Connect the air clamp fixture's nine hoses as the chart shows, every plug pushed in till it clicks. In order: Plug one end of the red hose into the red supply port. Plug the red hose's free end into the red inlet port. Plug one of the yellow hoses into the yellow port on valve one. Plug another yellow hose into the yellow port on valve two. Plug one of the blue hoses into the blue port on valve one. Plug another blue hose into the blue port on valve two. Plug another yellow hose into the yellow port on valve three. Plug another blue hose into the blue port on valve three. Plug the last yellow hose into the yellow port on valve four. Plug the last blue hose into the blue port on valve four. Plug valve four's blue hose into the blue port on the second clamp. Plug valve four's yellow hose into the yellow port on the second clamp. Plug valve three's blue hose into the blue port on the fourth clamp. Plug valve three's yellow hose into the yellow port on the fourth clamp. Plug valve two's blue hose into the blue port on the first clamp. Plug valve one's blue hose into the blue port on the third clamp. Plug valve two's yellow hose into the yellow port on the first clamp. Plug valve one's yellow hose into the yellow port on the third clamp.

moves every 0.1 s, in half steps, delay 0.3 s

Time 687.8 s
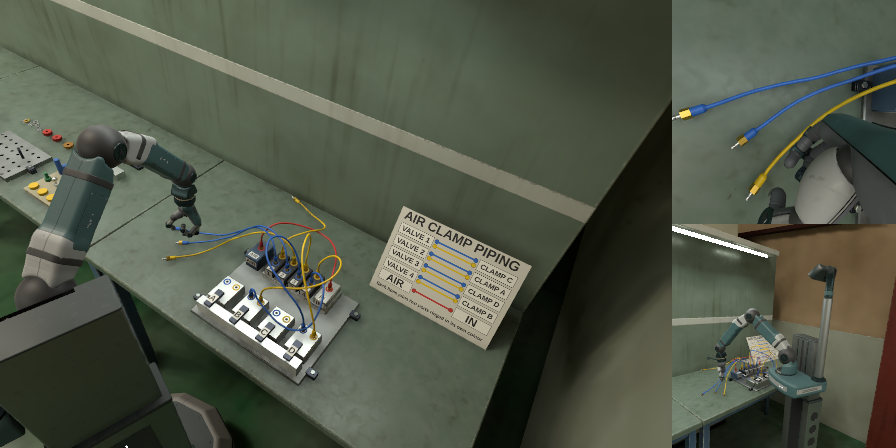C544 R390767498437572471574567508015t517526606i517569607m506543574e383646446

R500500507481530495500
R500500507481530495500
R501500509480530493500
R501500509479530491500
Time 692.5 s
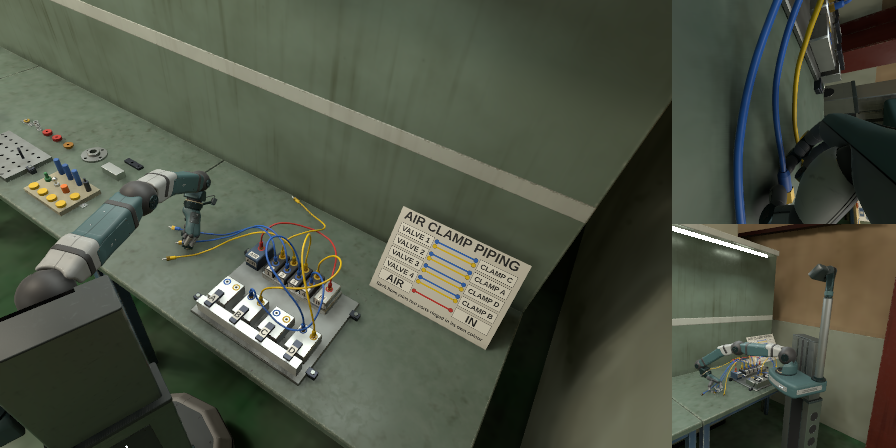C544 R389791507451585480537500407008t517528606i518559607m506543574e383701467

Ri500496501
Ri500496500
Rt500502499i500499499
Rt501505499i501498498m500500498
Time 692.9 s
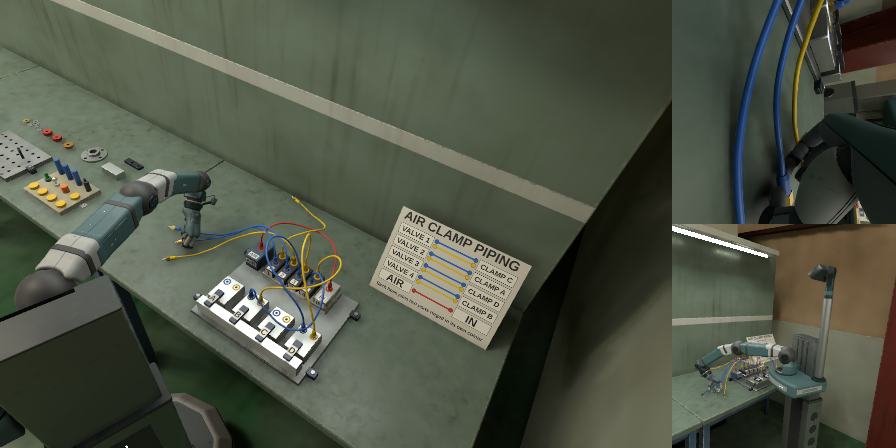C544 R389791507451585481537500407007t517527606i519555607m506543574e383701467

Rt501508498i501496497m500500497
Rm500500497
Rt501506497i501493497m500500497
Rm500500497
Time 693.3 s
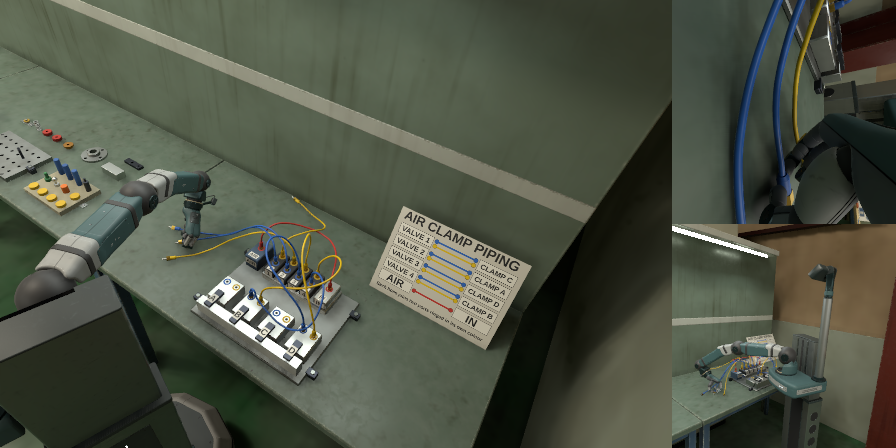C544 R389791507451585480537500407004t517529606i519553607m506543573e383701467

Ri501492497m500500497
Rm500500497
hold
Rt500503497m500500497
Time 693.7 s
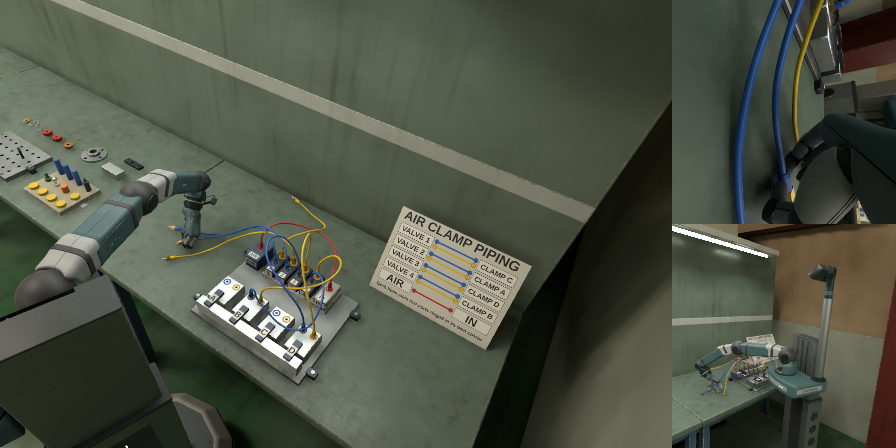C544 R389791507451585481537500407001t518533606i519555607m507543569e383701467

Rt500502499i501496498m500500499
Rt500500499i500499500m500500501
Rt500498500i500502500
R500502500t500495501i499504500
Rt499492500i498511500m500500502
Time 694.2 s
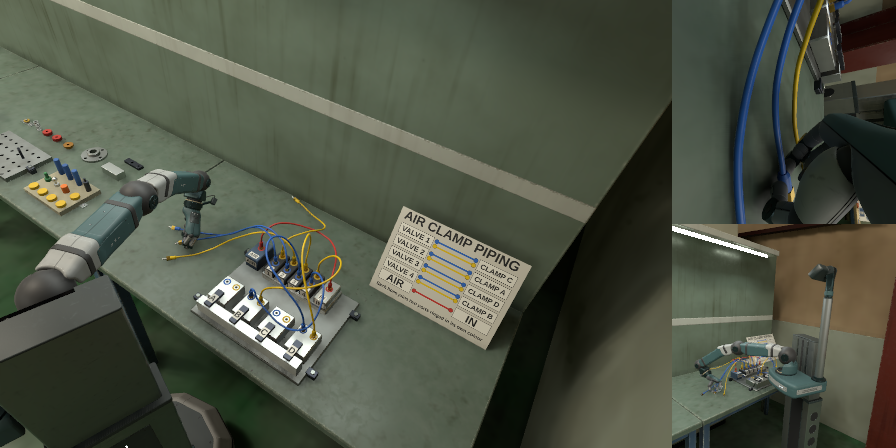C544 R389791507451585481537500407002t518533607i519555608m507543566e383701467

Rt499491500i498513500m500500504
Rt500492500i499512500m500500505
Rt500497500m500500504
Rt500501500i500499500m500500503
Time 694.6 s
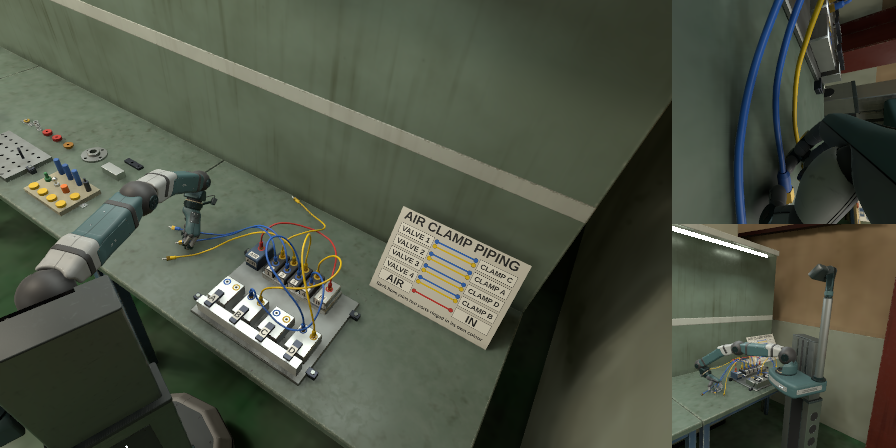C544 R389791507451585481537500407011t517526607i518562607m507543568e383702467

Rt500505499i500494499m499500500
Rm500500497
hold
Rt500502500i500498500m500500497
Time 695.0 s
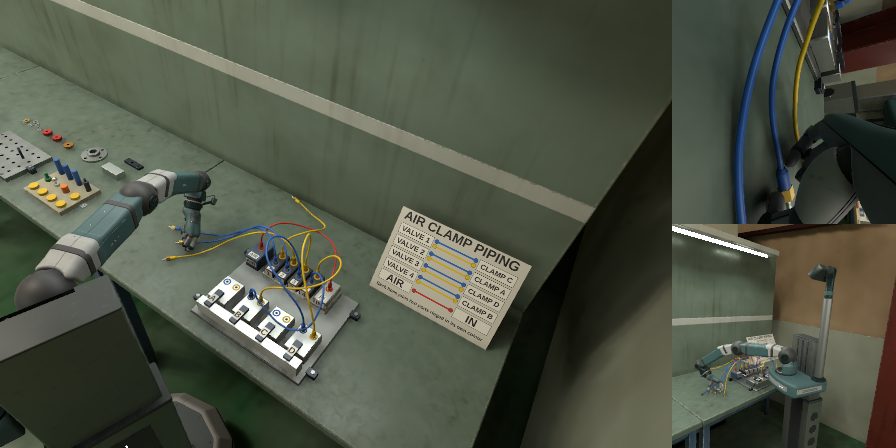C544 R389791507451585480537500407020t517522606i517570607m507543573e383702467

Rt500500501i499502501m500500502
R500498500t500499501i500501501m500500504
R500494500t501500500i500502501
hold
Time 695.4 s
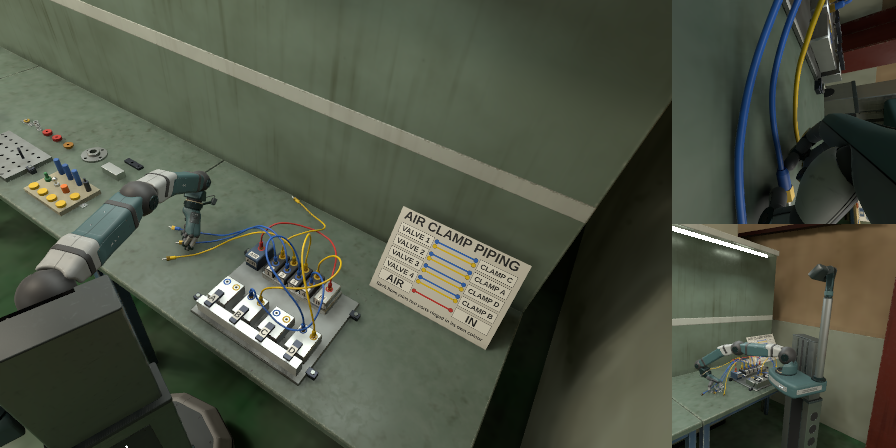C544 R389791507451585480537500407012t517527606i518564607m506543570e383702467

hold
R499500498
hold
hold
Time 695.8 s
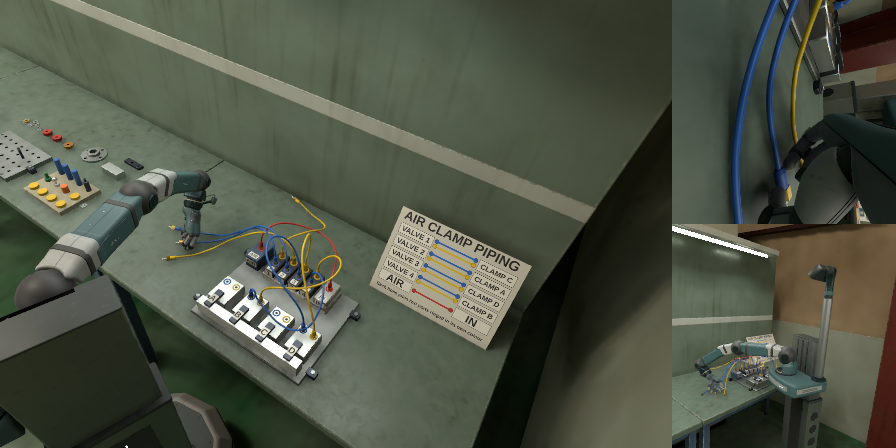C544 R389790507451585481537500407013t518527606i518566608m506543574e383701467

Rt500503500i500497500
Rt500505500i500495500
hold
Ri501495500
Rt500502500i501495500
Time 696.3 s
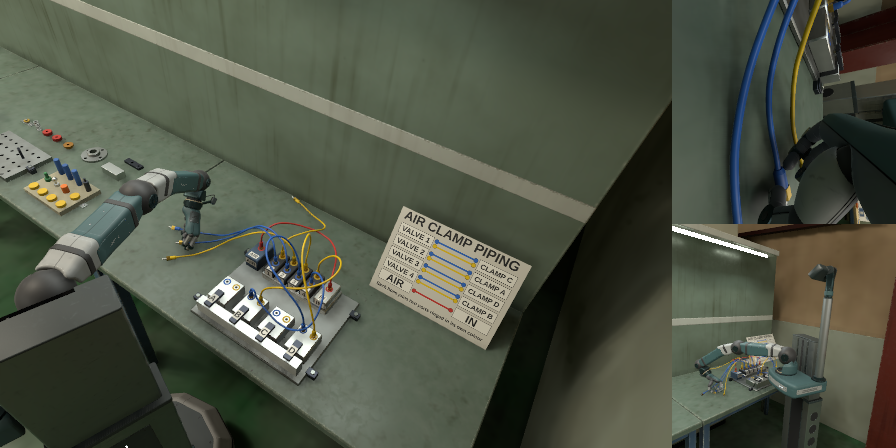C544 R389790507451585480537500407011t518528606i518565608m506543574e383701467

Ri501495500
Ri500497500
Ri500499499
Rt500504498i500497498m500500497
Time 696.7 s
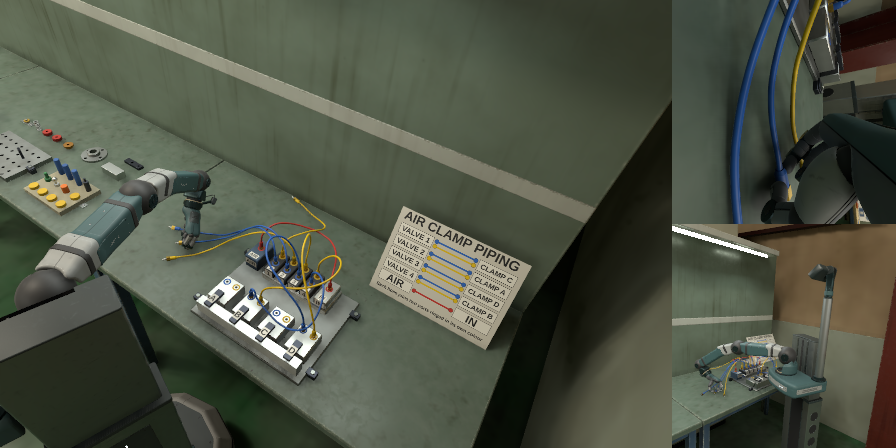C544 R389790507451585480537500407004t518532606i519559608m506543574e383701467

Rt501506497i501495497
Ri501495497m500500497
Rt501507497i501493497m500500497
Rm500500497
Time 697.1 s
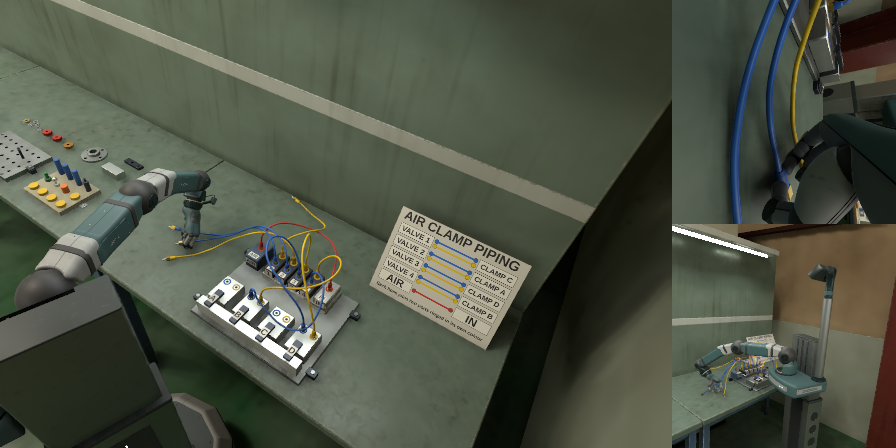C544 R389790507451585480537500407003t518533606i518558608m506543573e383701467

Rm500500497
Rm500500497
hold
Rm500500497
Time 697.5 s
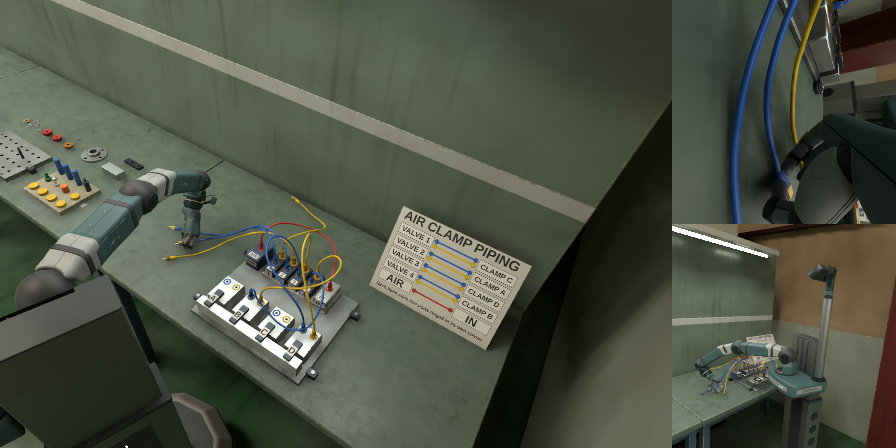C544 R389790507451585480537500407002t518533606i518557607m507543569e383701467

Ri501494497
Rt500503499i500497499m500500499
Rt500499500i500501500m500500502
Rt500497500i500503500m500500502
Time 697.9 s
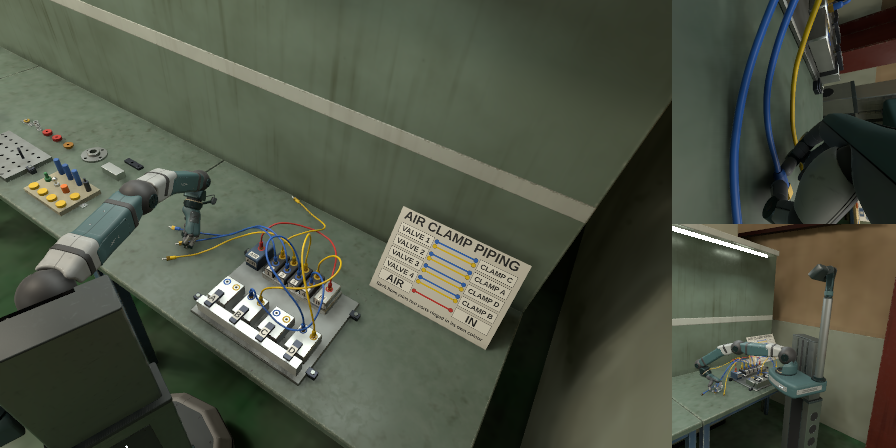C544 R389790507451585481537500407002t518533607i518557608m507543565e383701467

Rt500495500i499505500
Rt500493500i499509500m500500503
Rt500496500i499507500m500500505
Rm500500506
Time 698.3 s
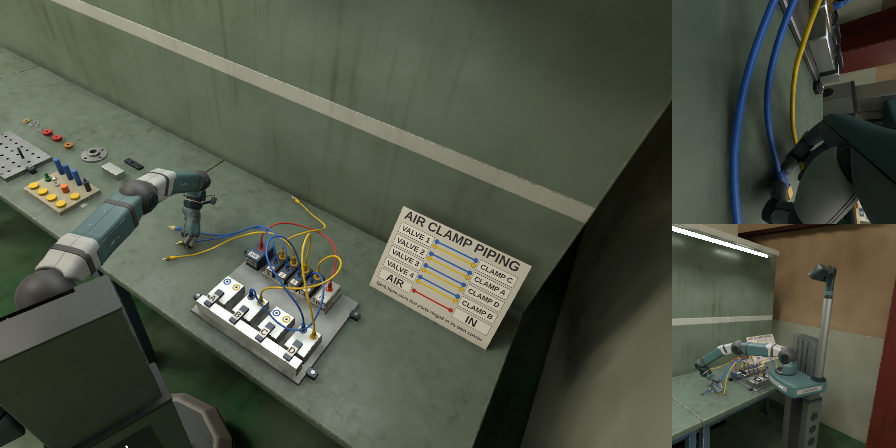C544 R389790507451585480537500407005t518532607i518559608m507543566e383701467

Ri500501500
Rm500500503
hold
hold
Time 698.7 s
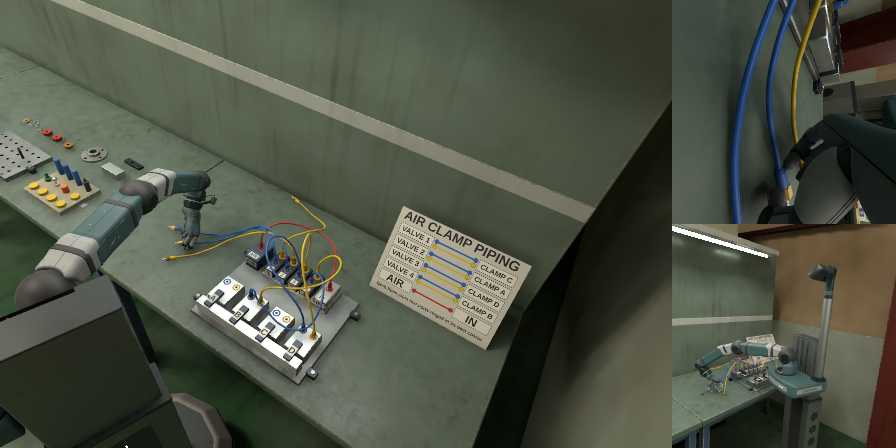C544 R389790507451585480537500407013t518527607i517567608m507543572e383701467

Rt499501500
hold
R500502500
R500504500
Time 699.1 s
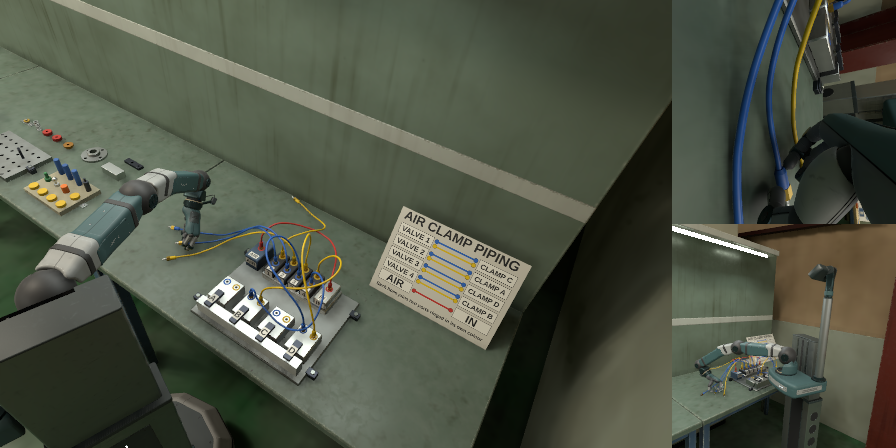C544 R389790507451585480537500407013t518527607i517567608m507543574e383701467

hold
hold
hold
Rt501505500i501495500
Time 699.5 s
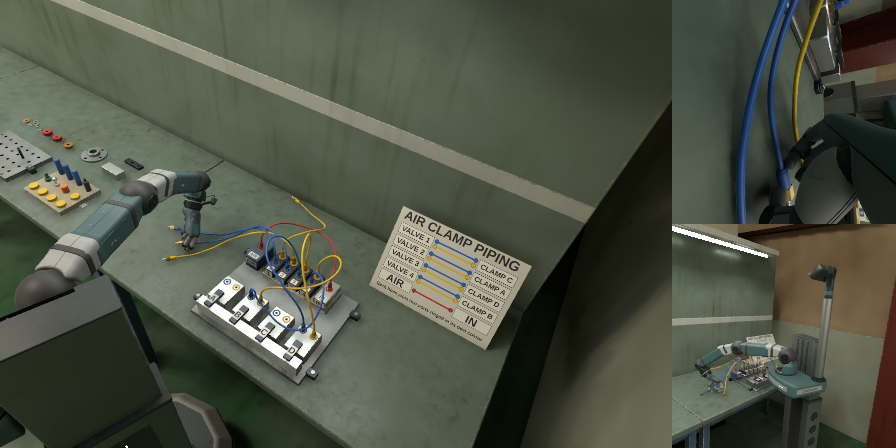C544 R389791507451585480537500407013t517527607i517567608m507543574e383701467

hold
Ri500495500
Ri500495500
Rt500501500i500495500
Rt500501500i501495500
Rt500499500i500499500
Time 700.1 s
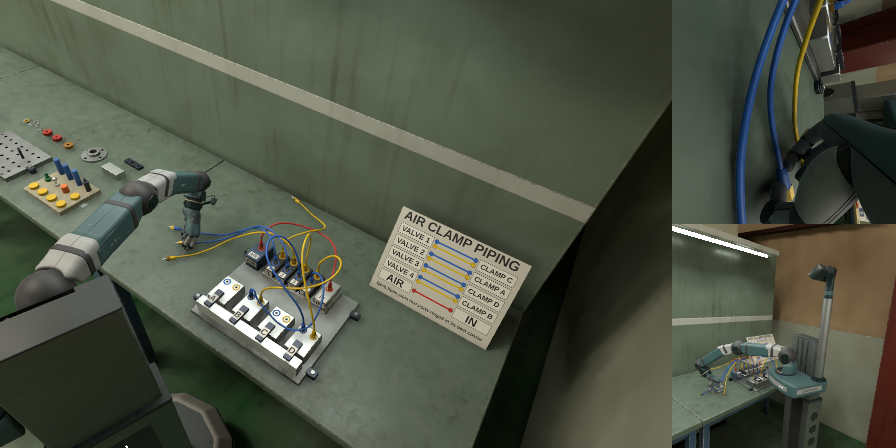C544 R389791507451585480537500407006t518532607i518562608m507543574e383701467

Rt500501498i500498498m500500499
Rt501505497i501496497m500500497
Rt500507497i501495497
Rt500503499i500497499m500500497
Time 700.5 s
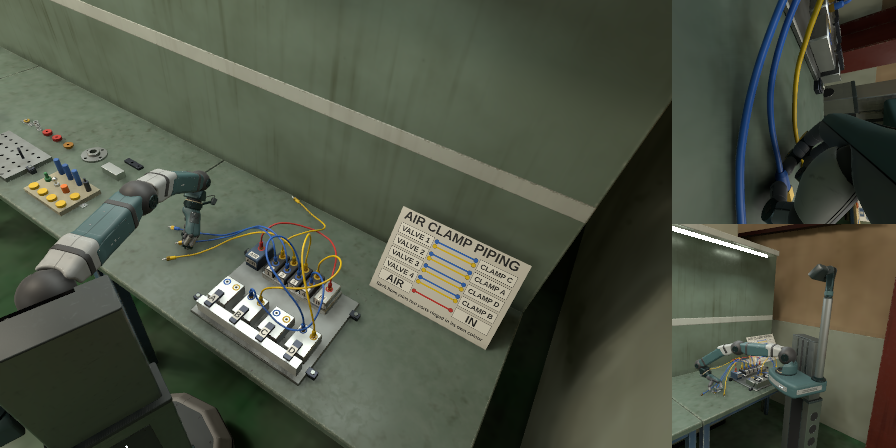C544 R389791507451585480537500407004t518532607i518558608m507543574e383701467

Ri500498500m500500497
Rm500500497
Rm500500497
Rm500500497
